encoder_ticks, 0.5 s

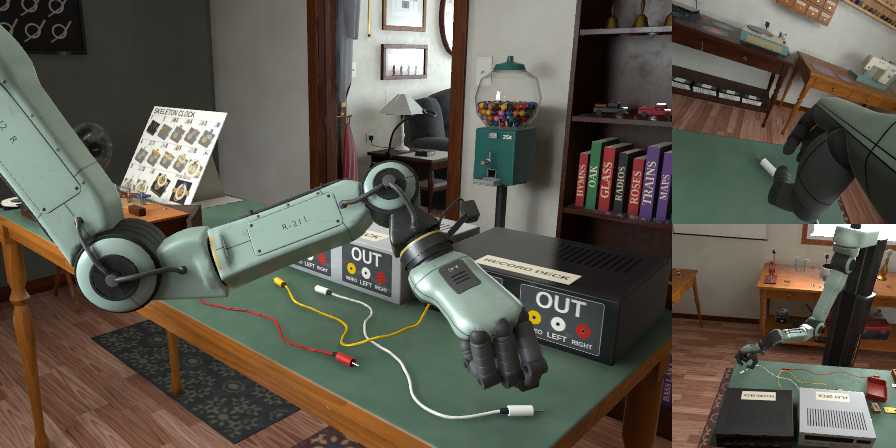R joints -6 24 87 -36 -82 72, 740 -43 42, 28 1 -96, 42 -90 11, 9, tips 22 37 128, 24 76 131, 8 52 89, -13 48 80. Torso joints 640. Base. Camera 567 -685 405, -4 97 -26, 100 4 -1
1979,2316,3033,1640,1120,2864,9,22,37,128,24,76,131,8,52,89,-13,48,80,640,0,0,2048

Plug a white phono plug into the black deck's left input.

1966,2377,2943,1624,989,3076,8,22,36,128,24,76,131,8,52,89,-13,48,80,640,0,0,2048
